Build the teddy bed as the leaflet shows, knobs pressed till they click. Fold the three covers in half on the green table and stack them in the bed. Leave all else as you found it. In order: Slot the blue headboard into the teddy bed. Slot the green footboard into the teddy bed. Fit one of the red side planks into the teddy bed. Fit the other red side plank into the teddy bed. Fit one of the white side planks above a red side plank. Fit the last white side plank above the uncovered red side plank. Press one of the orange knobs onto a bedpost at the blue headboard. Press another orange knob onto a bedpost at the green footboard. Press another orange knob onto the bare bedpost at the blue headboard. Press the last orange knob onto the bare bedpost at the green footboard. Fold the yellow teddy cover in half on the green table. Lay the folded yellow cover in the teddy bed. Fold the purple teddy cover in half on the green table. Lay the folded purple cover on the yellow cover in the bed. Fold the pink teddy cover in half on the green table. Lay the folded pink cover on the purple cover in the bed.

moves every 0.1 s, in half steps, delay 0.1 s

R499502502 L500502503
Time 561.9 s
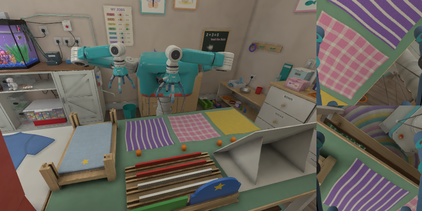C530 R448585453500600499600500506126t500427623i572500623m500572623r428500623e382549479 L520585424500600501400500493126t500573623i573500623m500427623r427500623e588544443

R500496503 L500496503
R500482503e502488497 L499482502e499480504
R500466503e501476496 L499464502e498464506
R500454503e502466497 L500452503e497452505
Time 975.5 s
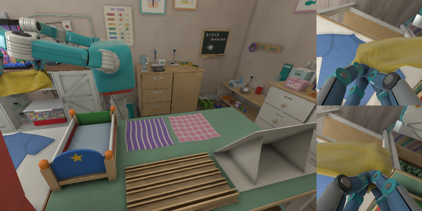C530 R334560455494599485599503484002t500495624i506500626m500510625r490500625e329521530 L299560428494599485515516598000t500502624i509500625m500491626r488500624e368524402

B500500502
B499500508
B498500517
B498500525
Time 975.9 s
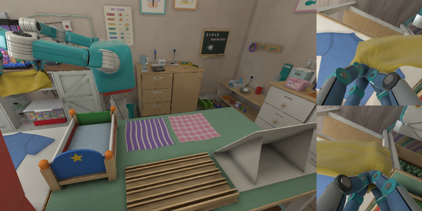C530 R335560453495599485599503486002t500495624i506500626m500510625r490500625e329521529 L300561426495599485514516598000t500502624i509500625m500491626r488500624e369525402

R503500495 B497502532
L501504496 B496503540
B495504549
L500504493 B495505558
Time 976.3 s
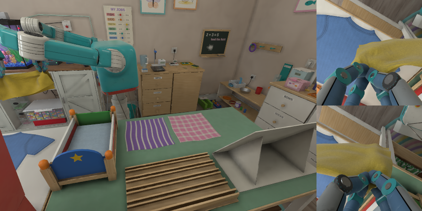C530 R343559446496599484600503496002t500495624i506500626m500510625r490500625e328521522 L311560416496599484504516599000t500502624i509500625m500491626r489500624e379525399

R503500495 B495507563
L504500498 B494509568
B493512575
R502500497 L504502498 B493513584
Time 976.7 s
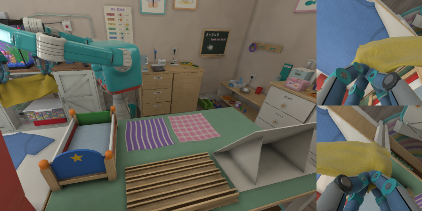C530 R356560436499599484599503513002t500495624i506500626m500510625r490500625e328521508 L330561400499599484486516598000t500502624i509500625m500491626r489500624e400525396

R505500496 B493516589
L504502498500498500500 B494519593
B495521598
R503500495500498500500 L505502496 B496523596
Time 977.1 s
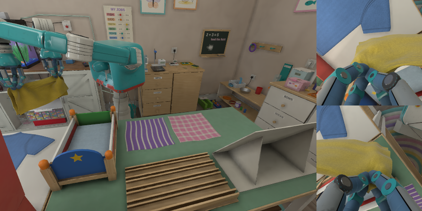C530 R376560426503599484593503536002t500495624i505500626m500510625r490500625e333521491 L360560385503599484464516592000t500502624i509500625m500491626r489500624e427525397

L504502498 B496526589
B496529584
B496532581
B495535576
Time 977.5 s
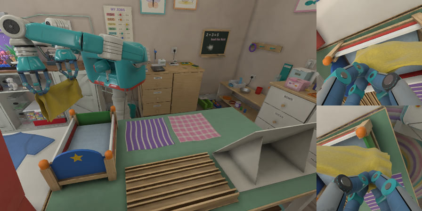C530 R399559419507599485581503559002t500495624i505500626m500510625r491500625e341521470 L393560375507599485442516580000t500501623i509500625m500491626r489500624e456525403

Lm500538469r534500474 B495538568
B495540568
B496543561
L504504498 B496545549
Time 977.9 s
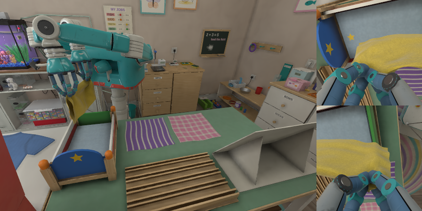C530 R420559417510599487566503575002t500495624i505500626m500510625r491500625e353521452 L424560372510599487425516565000t500501623i509500625m500491626r489500624e481525416

B497547536
L496500502 B497550525
B497551518
R503500500 B497552511
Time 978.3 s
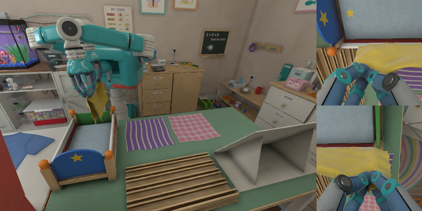C530 R428560416511599488559503581002t500495624i505500626m500510625r491500625e358521446 L435560372511599488420516558000t500501623i509500625m500491626r489500624e488525421

B497553509
hold
R504500501500502500500 L503502502
L502502501500502500500
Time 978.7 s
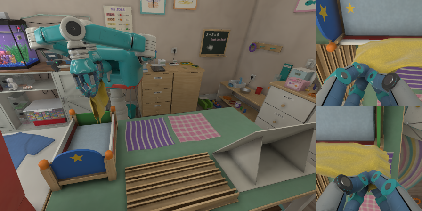C530 R429560416511599488558503582002t500495624i505500626m500510625r491500625e359521444 L438560373511599488419516556000t500501623i509500625m500491626r489500624e490525423

hold
L503502502
hold
hold
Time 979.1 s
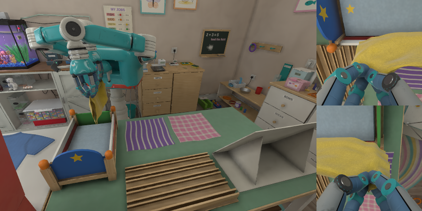C530 R429560416511599488558503581002t500495624i505500626m500510625r491500625e359521444 L438561372511599488420516557000t500501623i509500625m500491626r489500624e490525423

hold
B500500500
hold
L502502501
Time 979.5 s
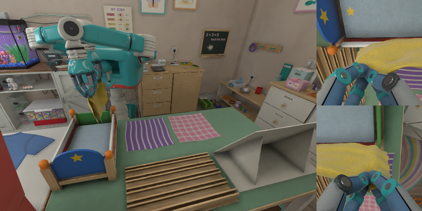C530 R427559415511599488560503580002t500495624i505500626m500510625r491500625e358521445 L435560372511599488421516559000t500501623i509500625m500491626r489500624e489525421

R512502501500498500500 L515502503500498500500
R511498505 L511498508
R502498501500500500500 L499498504
R498500496 L496502499500502500500
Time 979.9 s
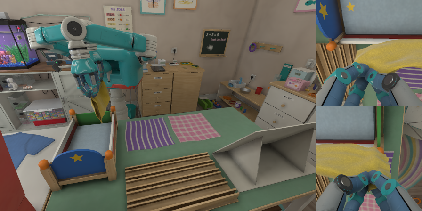C530 R430559416511599488558503582002t500495624i505500626m500510625r491500625e359521444 L438560373512599488419516556000t500501623i509500625m500491626r489500624e491525422

R500502497 L498502499
hold
hold
hold
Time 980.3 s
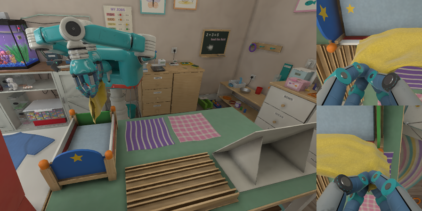C530 R429560416511599488558503582002t500495624i505500626m500510625r491500625e359522444 L438560373512599488419516557000t500501623i509500625m500491626r489500624e490525423

hold
L503502502
hold
hold
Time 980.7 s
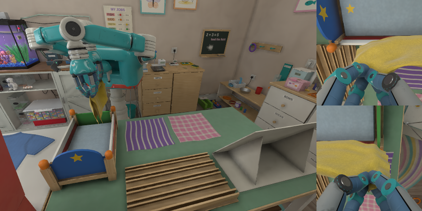C530 R429560416511599489558503582002t500495624i505500626m500510625r491500625e359522444 L438561373512599488419516557000t500501623i509500625m500491626r489500624e490525423

hold
hold
hold
hold
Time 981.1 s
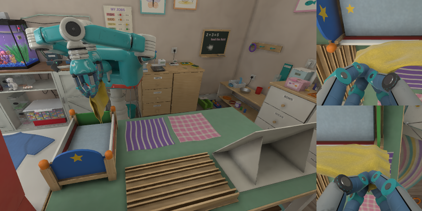C530 R429560416511599489558503582002t500495624i505500626m500510625r491500625e359522444 L438561373512599488419516557000t500501623i509500625m500491626r489500624e490525423

hold
hold
hold
hold
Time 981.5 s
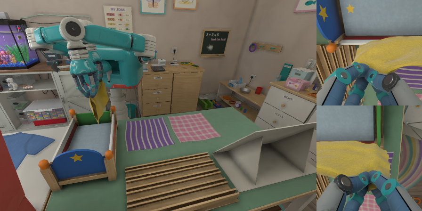C530 R429560416511599489558503582002t500495624i505500626m500510625r491500625e359522444 L438561373512599488419516557000t500501623i509500625m500491626r489500624e490525423

hold
hold
hold
hold
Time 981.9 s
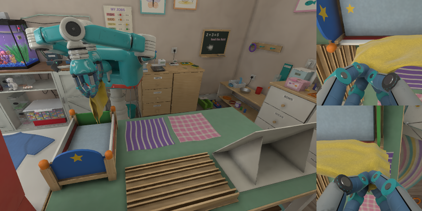C530 R429560416511599489558503582002t500495624i505500626m500510625r491500625e359522444 L438561373512599488419516557000t500501623i509500625m500491626r489500624e490525423

hold
hold
hold
hold
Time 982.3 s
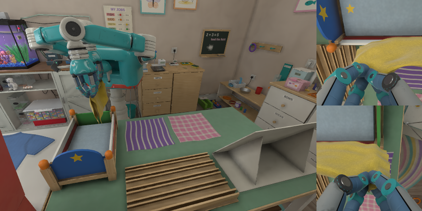C530 R429560416511599489558503582002t500495624i505500626m500510625r491500625e359522444 L438561373512599488419516557000t500501623i509500625m500491626r489500624e490525423

hold
hold
hold
hold
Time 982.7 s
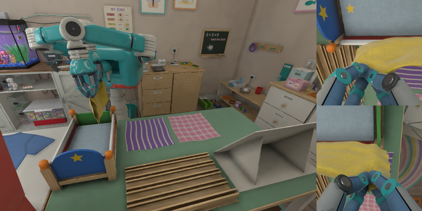C530 R429560416511599489558503582002t500495624i505500626m500510625r491500625e359522444 L438561373512599488419516557000t500501623i509500625m500491626r489500624e490525423

hold
hold
hold
hold
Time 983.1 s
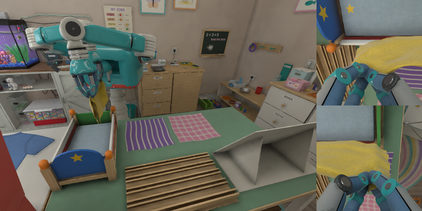C530 R429560416511599489558503582002t500495624i505500626m500510625r491500625e359522444 L438561372512599488419516557000t500501623i509500625m500491626r489500624e490525423

hold
hold
R509500494 L508500496501500498500
R512500486500500497500 L512500489501500496500
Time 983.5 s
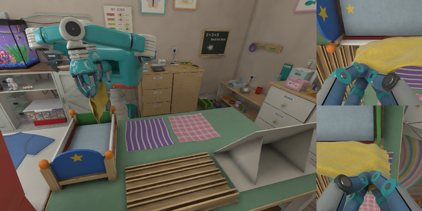C530 R429560416511599489558503581002t500495624i505500626m500510625r491500625e359522444 L438561372512599488420516557000t500501623i509500625m500491626r489500624e490525423

R516500477500500493500 L518502481500500493500
R521502471502500490500 L520502475501498491500
R526502467502498490500 L524502470502498490500
R527502465502498487500 L529504469502498487500
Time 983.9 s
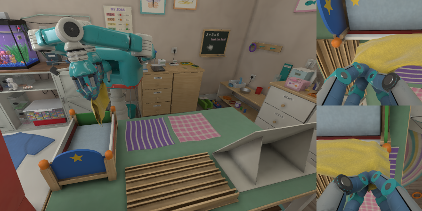C530 R433560410517598490558498582002t500495624i505500626m500510625r491500625e361523444 L441561367517598490420520557000t500501623i509500625m500491626r489500624e486525423

R527504468502498487500 L530506472502498487500
R526506470502498487500 L530506475502498487500
R526508474502498487500 L528508481502498487500
R528508478502498487500 L528508485502498487500
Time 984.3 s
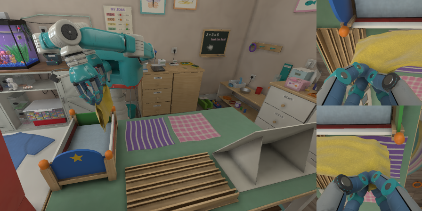C530 R438561404527596492556491582002t500495624i505500626m500510624r491500625e366526444 L447562360527596492422527556000t500501623i509500625m500491626r489500624e477525423

R529508484502498487500 L527510490502498487500
R525508488502498487500 L528510498502498487500
R526512494502498487500 L528514505504498488500
R528516498502498490500 L528518505502498490500
